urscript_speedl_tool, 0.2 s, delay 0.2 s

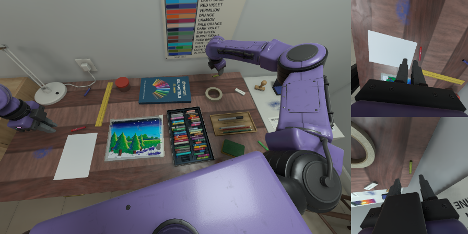R 254 552 634, 35 88 33, -48 -14 87, 50. L -509 492 223, 0 100 1, -15 -1 99, 14. Base. Head -17 61. Camera 635, 0 87 49, 100 0 0

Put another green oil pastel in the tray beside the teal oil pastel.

speedl(in_tool([-0.004, 0.010, 0.061, 0.00, 0.00, 0.00]), a=5) # right
rq_move(187) # right
speedl(in_tool([0.000, 0.000, 0.000, 0.00, 0.00, 0.00]), a=5) # left
rq_move(216) # left
set_base([0.000, 0.000, 0.00])
set_head([0.00, 0.00])
